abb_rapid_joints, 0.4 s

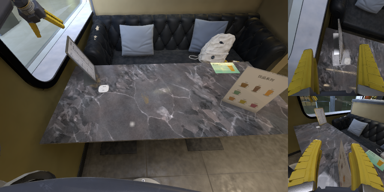R joints 45 64 -26 55 -74 104 -111, 621 -575 366, 44 87 -23, 88 -47 -6, 77. L joints 84 52 -59 52 -140 96 -2, 775 631 399, 47 5 -88, 47 -86 21, 110. Camera 96 10 729, 63 8 -77, 13 -99 0
T_ROB_R: MoveAbsJ [44.7,64.0,-25.9,55.0,-73.6,103.5,-111.3], vmax, fine, tool0;
T_ROB_R: g_MoveTo 76.6;
T_ROB_L: MoveAbsJ [84.0,51.7,-58.5,52.3,-140.0,96.0,-1.7], vmax, fine, tool0;
T_ROB_L: g_MoveTo 110.1;

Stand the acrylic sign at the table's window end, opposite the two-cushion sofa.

T_ROB_R: MoveAbsJ [57.6,59.9,-33.8,35.4,-83.1,113.3,-127.5], vmax, fine, tool0;
T_ROB_R: g_MoveTo 70.3;
T_ROB_L: MoveAbsJ [84.0,51.7,-58.5,52.3,-139.9,95.9,-1.7], vmax, fine, tool0;
